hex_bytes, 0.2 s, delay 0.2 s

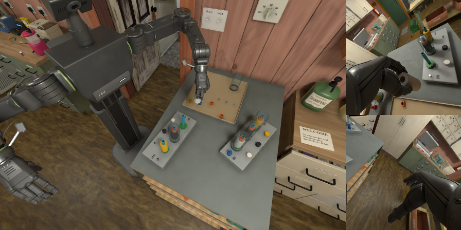R -402 477 111, 0 100 0, 75 0 -67, 81, tips 13 -10 103, 18 89 104, 3 90 105, -11 90 102, -24 88 86. L 106 589 546, 0 100 0, -8 0 100, 27, tips 13 -18 104, 20 -58 105, 5 -59 105, -8 -36 47, -19 -35 42. Base. Camera 1651, -3 81 58, 100 4 0

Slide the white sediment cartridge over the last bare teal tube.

7FC80580380080080000080080080080080080080080080080080080080080080094868F7817F37F4871D76800800800800800800800800800800800800800800800800800800
